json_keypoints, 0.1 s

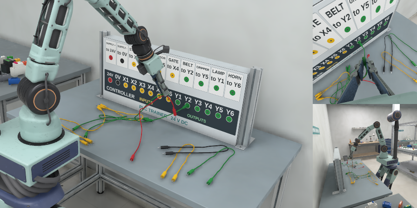R 535 -168 219, 45 -22 -86, -44 -90 0, 11. Base. Camera -715 -863 796, 79 46 -41, 52 -85 6
{"arm": {"points": [481.3, -141.6, 322.2, 542.3, -154.3, 218.5, 528.5, -182.5, 218.5]}, "base": [0.0, 0.0, 0.000]}

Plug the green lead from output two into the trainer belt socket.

{"arm": {"points": [496.2, -163.6, 337.9, 556.9, -170.3, 234.1, 551.5, -189.6, 234.1]}, "base": [0.2, 0.0, 0.000]}
